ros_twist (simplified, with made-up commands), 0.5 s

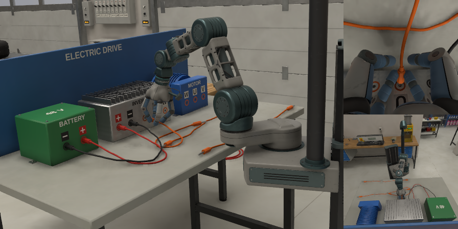R 586 -138 907, 25 -2 -97, 87 44 22, 29, tips 0 -27 155, 32 0 154, 0 21 157, -18 0 157. Base. Camera -110 1549 1431, 33 -90 -27, -94 -33 -6

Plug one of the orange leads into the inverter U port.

twist: {linear: {x: 0.032, y: -0.012, z: -0.005}, angular: {x: -0.10, y: -0.24, z: -0.02}}
gripper: {position: 0.014}
thumb: {thumb_x: 0.000, thumb_y: 0.000, thumb_z: 0.000}
index: {index_x: 0.000, index_y: 0.000, index_z: 0.000}
middle: {middle_x: 0.000, middle_y: 0.000, middle_z: 0.000}
ring: {ring_x: 0.000, ring_y: 0.000, ring_z: 0.000}
cmd_vel: {linear: {x: 0.000, y: 0.000}, angular: {z: 0.000}}
